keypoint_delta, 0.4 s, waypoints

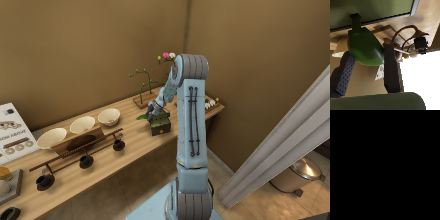R -102 566 560, -58 78 -22, 34 -1 -94, 44. Camera 695, 0 66 75, 100 0 0

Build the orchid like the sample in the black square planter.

R500501501498502508505501489
